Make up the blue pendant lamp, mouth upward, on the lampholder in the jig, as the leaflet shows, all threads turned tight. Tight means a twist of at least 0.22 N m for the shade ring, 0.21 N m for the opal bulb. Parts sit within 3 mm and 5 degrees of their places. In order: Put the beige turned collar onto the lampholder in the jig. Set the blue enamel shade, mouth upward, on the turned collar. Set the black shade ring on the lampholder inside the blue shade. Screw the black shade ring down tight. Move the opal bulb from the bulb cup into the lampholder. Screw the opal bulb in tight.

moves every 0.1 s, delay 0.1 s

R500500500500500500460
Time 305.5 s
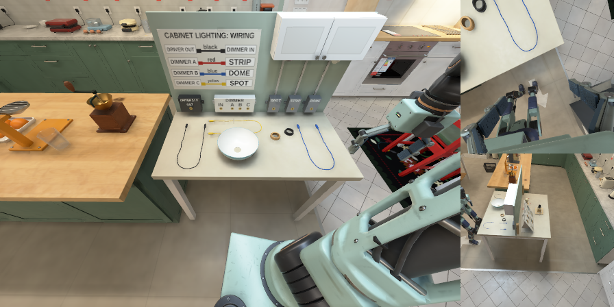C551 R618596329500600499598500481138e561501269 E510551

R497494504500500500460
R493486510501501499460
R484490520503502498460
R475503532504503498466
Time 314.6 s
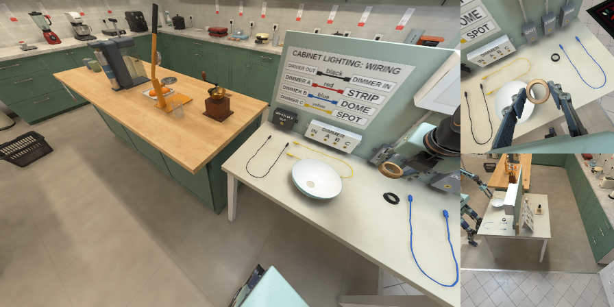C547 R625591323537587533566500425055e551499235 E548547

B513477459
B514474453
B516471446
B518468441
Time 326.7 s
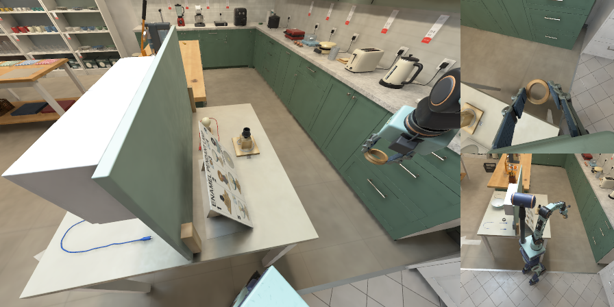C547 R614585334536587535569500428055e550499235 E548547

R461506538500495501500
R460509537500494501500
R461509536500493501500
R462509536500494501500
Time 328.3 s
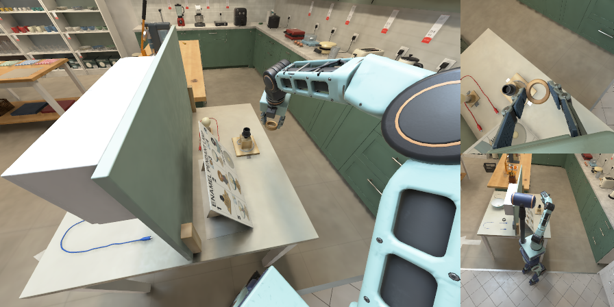C547 R547603400520588543591500459055e559523286 E548547

R463516535501495500500
R464518535502495500500
R466521532502495500500
R472522527502496500500
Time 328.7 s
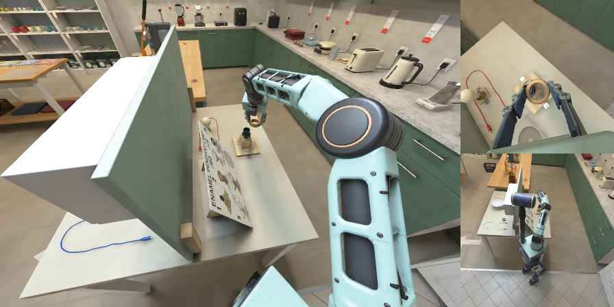C547 R530610415516588545594500466055e550538300 E548547

R483522518
R493519508501499500500
R499511502
hold
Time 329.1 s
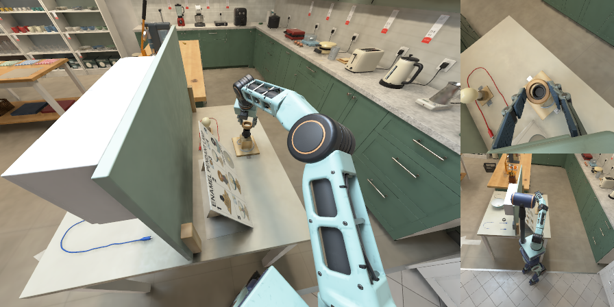C547 R524619422515587547595500469055e543549307 E548547

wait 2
R500500500
R500502500
R500505500
R499506500
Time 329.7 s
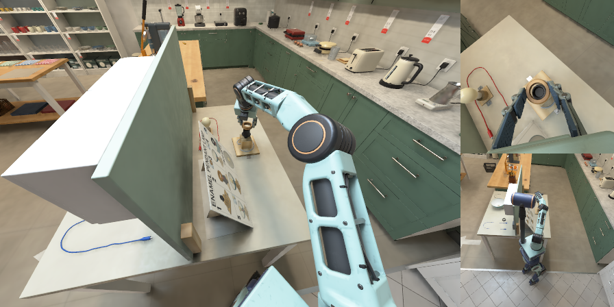C547 R524620422515587547595501469055e543549307 E548547

R499506500
R500505500
R500506500
R500506500
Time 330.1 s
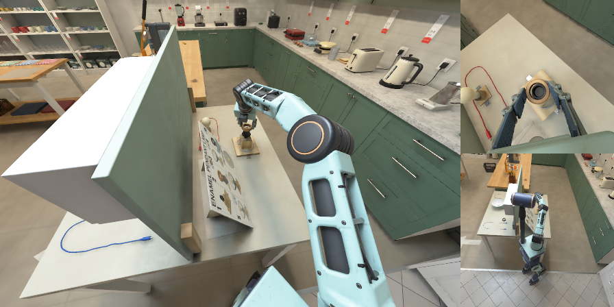C547 R524622422515587547595501469055e543550308 E548547

R500506500
R499505500
R499505500
R500506500
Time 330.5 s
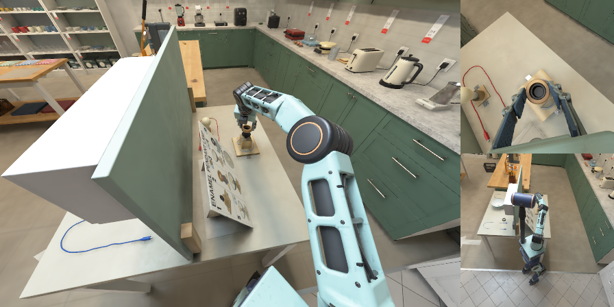C547 R524625422515587547595501469055e543551308 E548547

R500506500
R500505500
R500505499
R500505499
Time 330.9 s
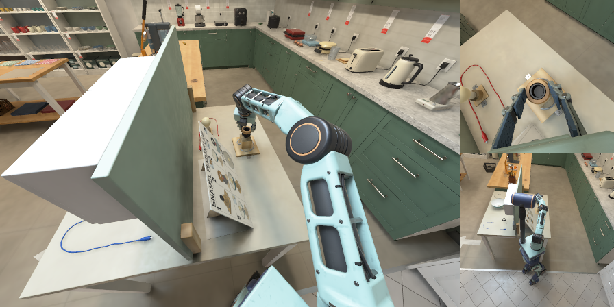C547 R524628422515587547595501469055e543551308 E548547

R500505500
R500506500
R500506500
R500506500
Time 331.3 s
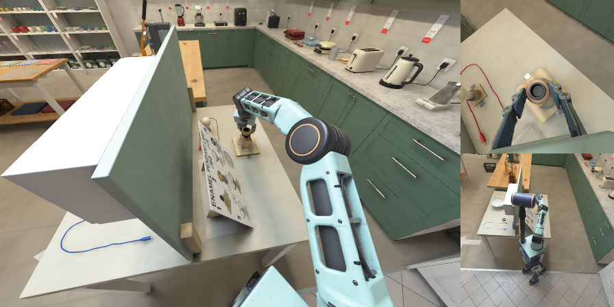C547 R524630422515587547595501469055e543552309 E548547

R500506500
R500506500
hold
hold
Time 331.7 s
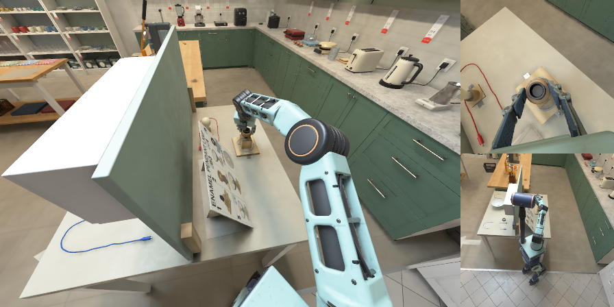C547 R524632422515587547595501469055e543553309 E548547

R500501501500500500500
hold
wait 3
R500501500500500500525
hold
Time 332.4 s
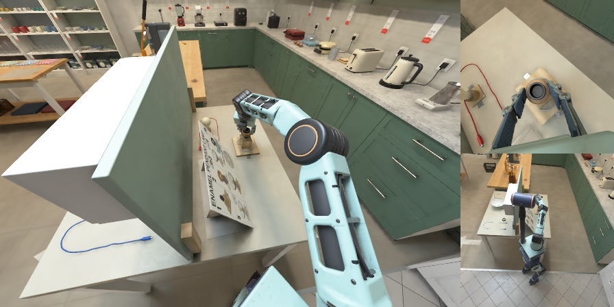C547 R524632422515587547595500469055e543553309 E548547

hold
R500499500
hold
hold
